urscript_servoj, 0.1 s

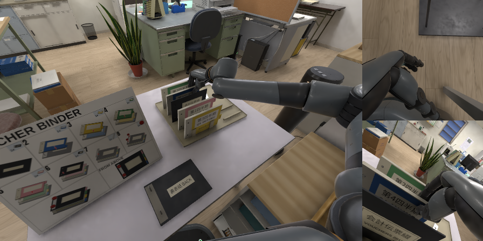R joints 69 67 -78 102 50 -31 53, 697 -150 846, 22 15 -96, 90 35 26, 3, tips 17 36 123, 24 56 125, 6 56 125, -13 57 121. L joints -51 21 -19 50 -135 -17 -59, -86 325 323, 69 -11 -72, 56 -54 62, 96, tips 17 13 122, 29 -106 123, 6 -107 125, -18 -107 121. Torso joints 507. Base. Head -8 48. Camera 128 -11 1260, 66 -9 -74, -14 -99 0
servoj([1.2086, 1.1775, -1.3688, 1.7758, 0.8655, -0.5465, 0.9301]) # right
rq_move(246) # right
set_thumb([0.017, 0.036, 0.123]) # right
set_index([0.024, 0.056, 0.125]) # right
set_middle([0.006, 0.056, 0.125]) # right
set_ring([-0.013, 0.057, 0.121]) # right
servoj([-0.8889, 0.3651, -0.3290, 0.8750, -2.3606, -0.3049, -1.0256]) # left
rq_move(0) # left
set_thumb([0.017, 0.013, 0.122]) # left
set_index([0.029, -0.106, 0.123]) # left
set_middle([0.006, -0.107, 0.125]) # left
set_ring([-0.018, -0.107, 0.121]) # left
set_torso([0.507])
set_base([0.000, 0.000, 0.0000])
set_head([-0.1397, 0.8367])

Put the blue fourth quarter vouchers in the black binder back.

servoj([1.2804, 1.2007, -1.3596, 1.7964, 0.9859, -0.6110, 0.8731]) # right
rq_move(255) # right
set_thumb([0.022, 0.064, 0.111]) # right
set_index([0.023, 0.039, 0.117]) # right
set_middle([0.006, 0.049, 0.121]) # right
set_ring([-0.013, 0.050, 0.119]) # right
servoj([-0.8868, 0.3659, -0.3315, 0.8717, -2.3618, -0.3078, -1.0218]) # left
set_index([0.029, -0.106, 0.124]) # left
set_base([0.000, 0.000, -0.0005])
set_head([-0.1376, 0.8365])
